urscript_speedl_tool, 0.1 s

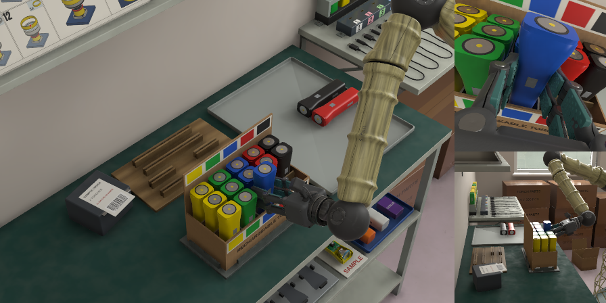R 82 1157 1081, -68 34 65, 70 2 71, 39. Base. Camera 2108, -1 69 72, 100 1 0

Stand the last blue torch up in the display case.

speedl(in_tool([-0.019, -0.005, 0.006, -0.01, -0.04, -0.07]), a=5)
rq_move(179)
set_base([0.000, 0.000, 0.00])
